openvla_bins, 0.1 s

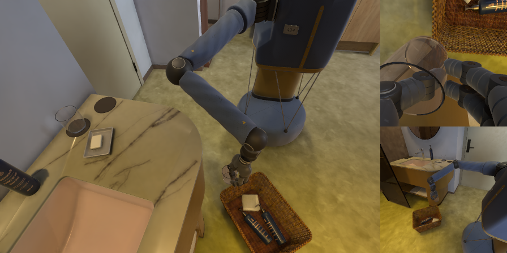R 226 269 1020, -11 67 74, 46 69 -56, 0, tips 0 -8 176, 15 8 177, -15 9 177. Camera 1436, -10 -61 -79

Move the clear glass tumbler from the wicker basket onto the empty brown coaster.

122 114 117 127 124 125 0 128 128 128 128 128 128 128 128 128
